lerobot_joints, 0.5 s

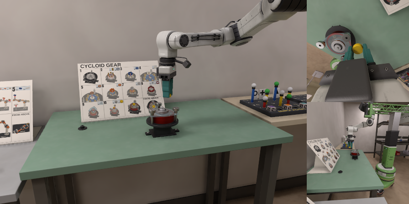R joints 17 74 -104 126 68 -89 56, 655 272 152, 1 0 -100, 82 -58 1, 31. Torso joints 531. Base. Camera -262 557 389, 93 -23 -28, -24 -97 -1
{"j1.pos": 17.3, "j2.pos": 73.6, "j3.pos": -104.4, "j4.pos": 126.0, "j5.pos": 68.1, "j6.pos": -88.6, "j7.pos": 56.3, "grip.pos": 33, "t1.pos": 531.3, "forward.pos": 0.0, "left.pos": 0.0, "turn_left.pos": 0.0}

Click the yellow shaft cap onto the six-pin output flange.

{"j1.pos": 8.7, "j2.pos": 70.1, "j3.pos": -105.6, "j4.pos": 127.6, "j5.pos": 64.8, "j6.pos": -90.4, "j7.pos": 66.7, "grip.pos": 0, "t1.pos": 531.2, "forward.pos": 0.1, "left.pos": -0.3, "turn_left.pos": 0.0}
